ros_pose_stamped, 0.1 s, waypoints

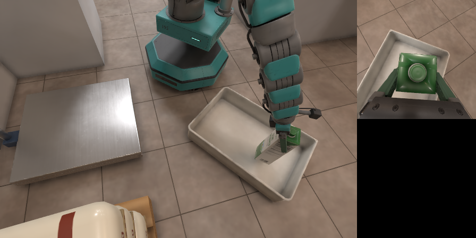R 365 609 224, -6 49 -87, 99 13 0, 68. Camera 815 388 829, -46 -23 -86, -50 87 3
pose: {position: {x: 0.3652, y: 0.6095, z: 0.2244}, orientation: {x: -0.639, y: -0.726, z: -0.168, w: 0.191}}
gripper: {position: 0.0677}

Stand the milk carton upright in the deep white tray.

pose: {position: {x: 0.3646, y: 0.6097, z: 0.1853}, orientation: {x: -0.640, y: -0.726, z: -0.167, w: 0.190}}
gripper: {position: 0.0577}
